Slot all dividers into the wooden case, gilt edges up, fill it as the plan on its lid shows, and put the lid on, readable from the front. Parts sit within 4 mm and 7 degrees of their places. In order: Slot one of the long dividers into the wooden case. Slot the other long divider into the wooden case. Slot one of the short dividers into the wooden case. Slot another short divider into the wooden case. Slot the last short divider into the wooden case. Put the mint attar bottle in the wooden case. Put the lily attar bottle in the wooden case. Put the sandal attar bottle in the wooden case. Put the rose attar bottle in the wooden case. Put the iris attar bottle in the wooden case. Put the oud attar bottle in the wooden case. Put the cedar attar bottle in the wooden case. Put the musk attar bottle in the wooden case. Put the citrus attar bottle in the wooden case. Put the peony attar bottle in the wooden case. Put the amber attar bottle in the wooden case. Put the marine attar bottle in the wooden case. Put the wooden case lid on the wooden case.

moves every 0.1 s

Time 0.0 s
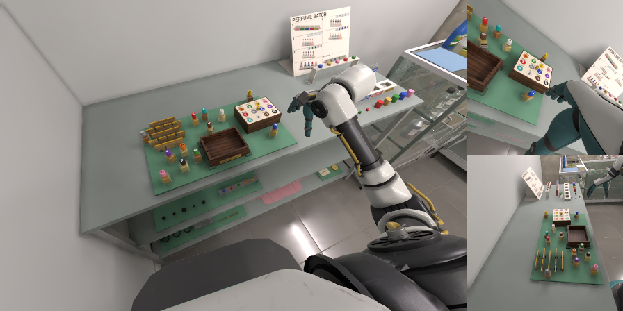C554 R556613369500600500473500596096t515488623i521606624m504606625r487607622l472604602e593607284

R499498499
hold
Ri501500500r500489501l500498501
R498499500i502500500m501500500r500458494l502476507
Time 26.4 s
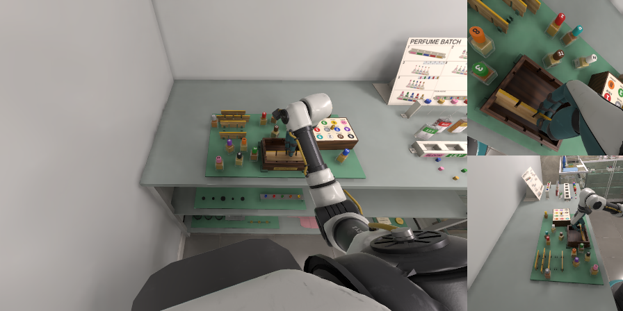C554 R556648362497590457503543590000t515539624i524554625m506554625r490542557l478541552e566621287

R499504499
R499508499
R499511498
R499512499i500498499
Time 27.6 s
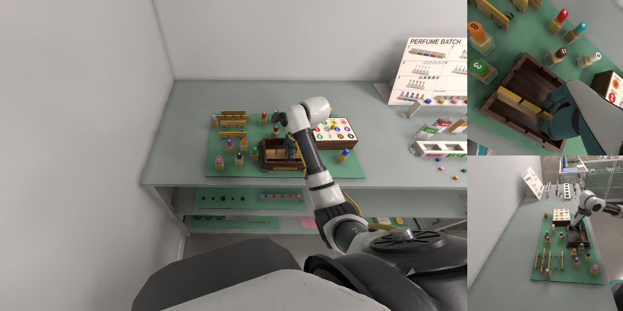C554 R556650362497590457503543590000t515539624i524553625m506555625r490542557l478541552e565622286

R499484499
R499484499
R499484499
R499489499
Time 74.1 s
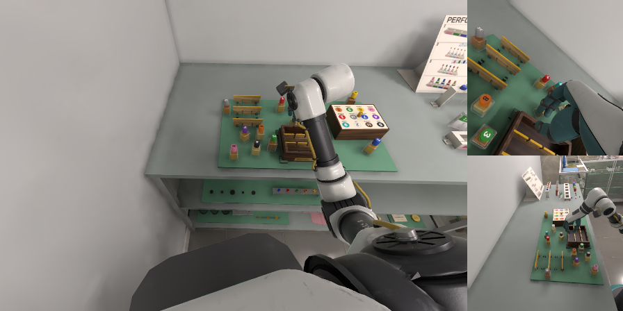C555 R552616372500600500501500600012t515533625i524561626m507561625r490540566l478539559e567619288

R455509515
R453511516
R453512516
R454514515500501500500
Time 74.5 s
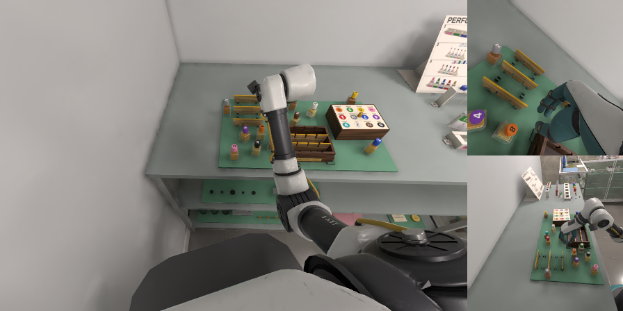C555 R537620377500600500502500600012t515533625i524561626m507561625r490540566l478539559e540621292

R457515514
R461514513
R470513510
R478512507
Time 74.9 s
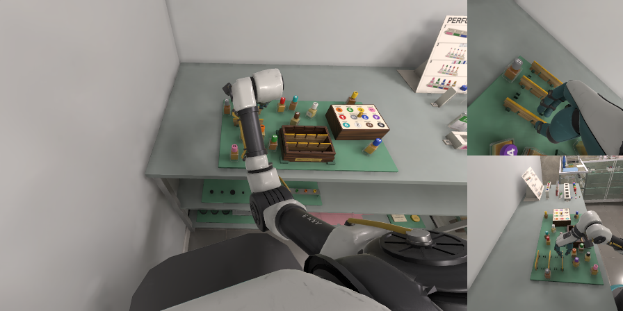C555 R520626384500600500502500600012t515533625i524561626m507561625r490540566l478539559e525618292

R488508503
hold
hold
hold
hold
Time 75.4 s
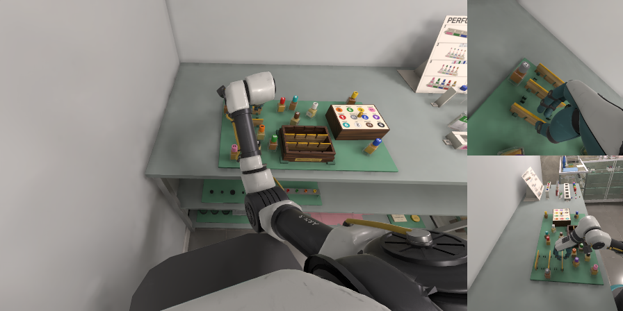C555 R517629385500600500503500600012t515533625i524561626m507561625r490540566l478539559e523618291

R500503499500501500500
R501509499
R501512498
R500511498
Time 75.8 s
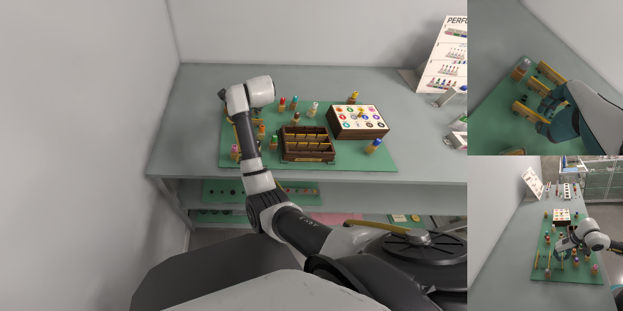C555 R518632385500600500503500600012t515533625i524561626m507561625r490540566l478539559e524619290

R499506499
R499502499
hold
hold
Rt500506500i500494500m500495500
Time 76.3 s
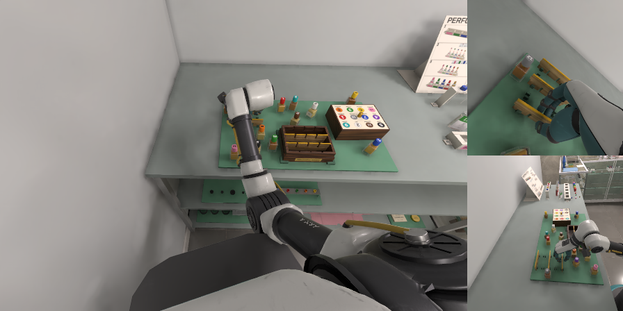C555 R517634385500600500503500600012t515533625i524561626m507561625r490540566l478539559e524620289

hold
Rt500506500i500494500m500494500
Rt500506500i500494500m500494500
Rt500501500i500499500m500494500
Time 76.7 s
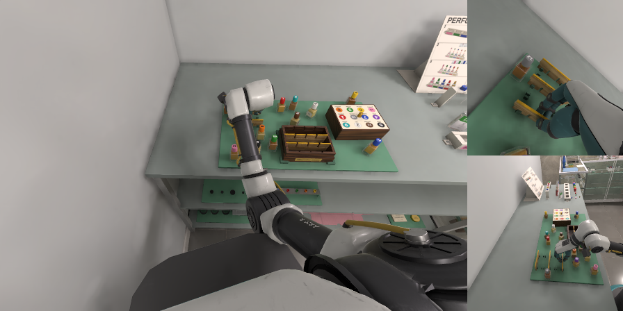C555 R517634385500600500503500600001t515539625i524555626m507555626r490540566l478539559e524620289

R499497499t500506497i499497498m499498498r500500499
R499493499t501510496i498496497m499498497r500500497l501500497
R499483499
R501476498501497500500i499496499r500500497
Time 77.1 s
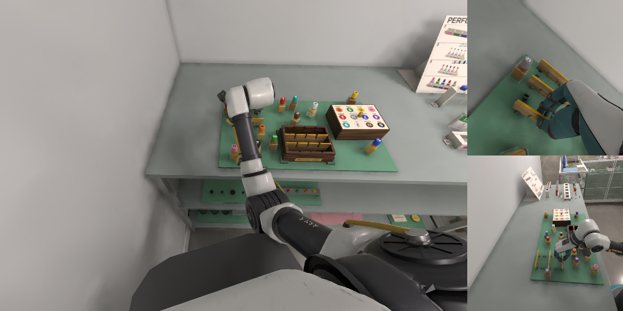C555 R517632385500600500503500600000t515540624i524555625m506555625r490540564l479539557e524619290

R502474497501490500500t501508498r500500497l500500498
R508475495500485500500
R515474493500481500500i499495498r500500497l500501498
R522476490500480501500
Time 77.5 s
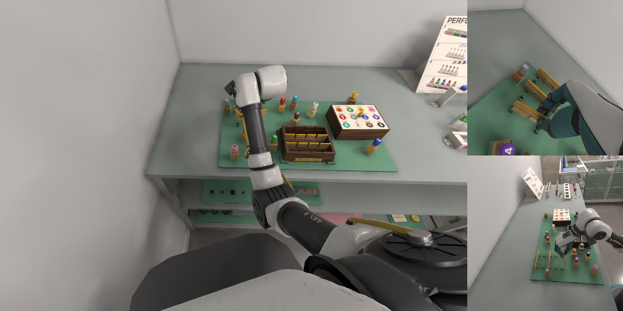C555 R521622384500600500486500599000t515540625i524555626m506555625r490540561l479540555e530618294

R527478488500480501500m500496498r500501498l500501498
R529482486500480501500
R531484485500479500500
R532487484500479500500r500501499l500501499
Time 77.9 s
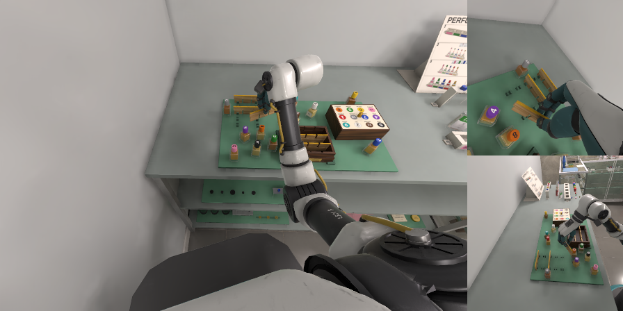C555 R532616379499600501459499591000t515540625i524554626m507555625r490541559l478541553e551617296

R532488485500479501500
R533490484500480501500
R533491484500480501500
R533493484500480501500
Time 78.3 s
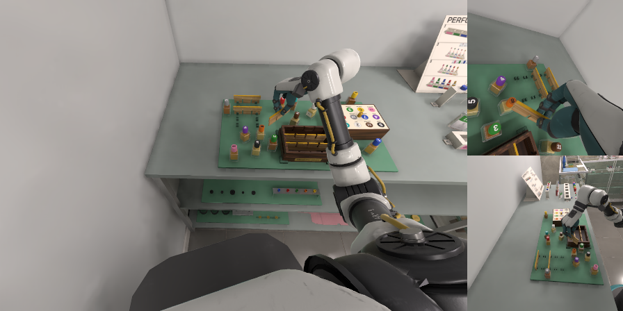C555 R544612373499600501435499576000t515540625i524554626m507555625r490542558l478542552e580609293

R533495484500479501500
R533496485500479501500
R534497485500479502500
R534499485500480502500
